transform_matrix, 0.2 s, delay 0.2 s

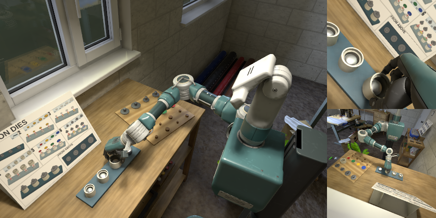R 538 52 55, -1 1 -100, 97 24 0, 31, tips 15 14 124, 15 76 125, 7 45 63, -10 42 56, -22 42 51. Base. Camera 118 525 889, 30 -70 -65, -90 -44 6
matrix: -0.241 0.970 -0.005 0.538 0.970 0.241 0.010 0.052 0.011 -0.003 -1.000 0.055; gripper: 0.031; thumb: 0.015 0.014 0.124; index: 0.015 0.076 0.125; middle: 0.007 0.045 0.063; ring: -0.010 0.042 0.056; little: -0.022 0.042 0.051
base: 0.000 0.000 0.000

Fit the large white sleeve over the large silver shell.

matrix: -0.241 0.970 -0.006 0.538 0.970 0.241 0.011 0.052 0.012 -0.003 -1.000 0.043; gripper: 0.032; thumb: 0.015 0.013 0.124; index: 0.015 0.078 0.125; ring: -0.011 0.042 0.056; little: -0.022 0.042 0.050
